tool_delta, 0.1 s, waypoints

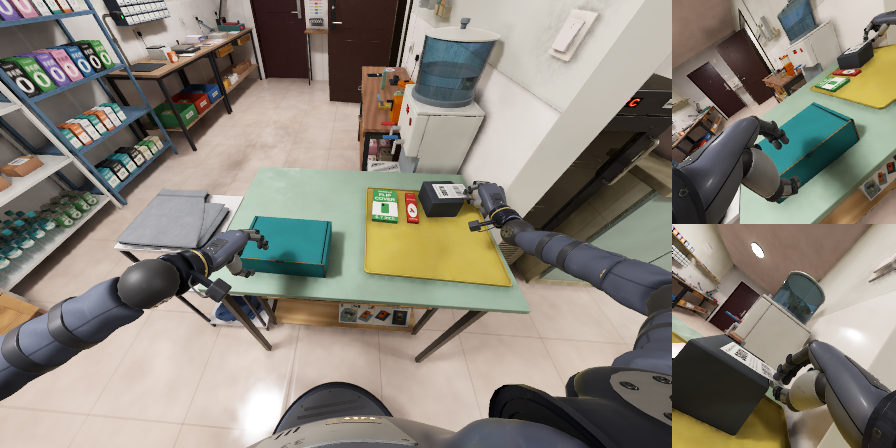R 462 513 596, -2 67 75, -2 -75 67, 6, tips 15 35 125, 24 56 126, 6 58 125, -10 41 66, -22 39 60. L -193 460 301, 23 94 26, -27 32 -91, 51, tips 15 -14 124, 23 -80 125, 6 -80 125, -10 -40 66, -21 -39 59. Base. Head -8 48. Camera 1397, 0 74 67, 100 0 0

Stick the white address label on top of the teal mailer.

R500500501500500500494t500506500i500499499m500494500r500500499l500500500 L499499500502500500501t499500500i500501500m500500500r500500500l500500500 B500500500 E500500
